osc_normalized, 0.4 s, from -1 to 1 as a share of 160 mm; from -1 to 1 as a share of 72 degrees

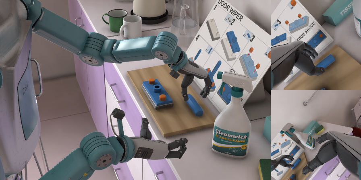R 520 -157 956, 36 91 -21, 85 -41 -33, 96, tips 15 -12 123, 21 106 124, 4 106 125. L 648 135 870, 0 0 -100, -96 -28 0, 46, tips 15 -16 125, 21 -78 125, 4 -78 125. Base. Camera 431 -1081 1710, 2 83 -55, 100 -3 -2

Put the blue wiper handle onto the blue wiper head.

[0.000, 0.000, 0.000, 0.000, 0.000, 0.000, -1.00, 0.000, 0.000, 0.000, 0.000, 0.000, 0.000, 0.000, 0.000, 0.000, 0.014, -0.051, -0.186, 0.000, 0.000, 0.000, 0.29, 0.001, -0.027, 0.000, 0.000, 0.030, 0.000, 0.000, 0.038, 0.000, 0.000, 0.000, 0.000]
